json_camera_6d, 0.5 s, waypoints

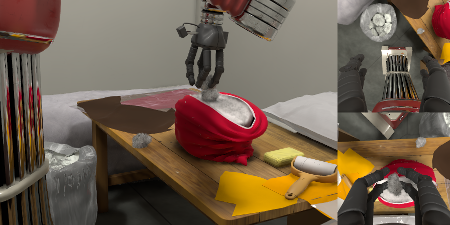R 85 -79 1354, -14 96 23, -44 -27 86, 16, tips 18 -16 146, 18 16 146, -18 16 147, -18 -16 146. L -319 -327 1336, -2 96 29, 95 10 -29, 126, tips 18 74 147, 18 -74 147, -18 -74 147, -18 74 147. Camera 522, 2 -96 -29
{"right": {"position": [0.085, -0.079, 1.354], "rotation": [-0.885, -0.018, -0.465, -0.444, -0.267, 0.855], "gripper": 0.016, "thumb": [0.018, -0.016, 0.146], "index": [0.018, 0.016, 0.146], "middle": [-0.018, 0.016, 0.147], "ring": [-0.018, -0.016, 0.146]}, "left": {"position": [-0.319, -0.327, 1.336], "rotation": [0.304, -0.269, 0.914, 0.953, 0.103, -0.286], "gripper": 0.126, "thumb": [0.018, 0.074, 0.147], "index": [0.018, -0.074, 0.147], "middle": [-0.018, -0.074, 0.147], "ring": [-0.018, 0.074, 0.147]}}

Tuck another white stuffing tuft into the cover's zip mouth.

{"right": {"position": [0.141, -0.086, 1.374], "rotation": [-0.878, -0.055, -0.475, -0.445, -0.269, 0.854], "gripper": 0.016, "thumb": [0.018, -0.016, 0.146], "index": [0.018, 0.016, 0.146], "middle": [-0.018, 0.016, 0.146], "ring": [-0.018, -0.016, 0.146]}, "left": {"position": [-0.319, -0.327, 1.336], "rotation": [0.303, -0.269, 0.914, 0.953, 0.103, -0.286], "gripper": 0.126, "thumb": [0.018, 0.074, 0.147], "index": [0.018, -0.074, 0.147], "middle": [-0.018, -0.074, 0.147], "ring": [-0.018, 0.074, 0.147]}}
